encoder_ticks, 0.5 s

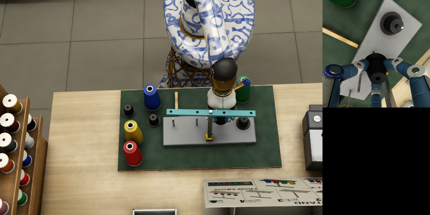R joints 18 15 28 114 -12 46 17, 480 45 1001, 12 -1 -99, 99 0 12, 27, tips 0 -22 147, 20 11 147, -18 10 146. Torso joints 542. Base. Camera 1106 -53 2401, -43 -6 -90, 1 100 -7
2251,2220,2369,3349,1912,2570,2243,27,0,-22,147,20,11,147,-18,10,146,542,0,0,2048

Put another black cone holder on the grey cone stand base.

2223,2274,2342,3386,1864,2484,2286,12,0,-13,143,7,3,141,-6,5,141,542,0,0,2048
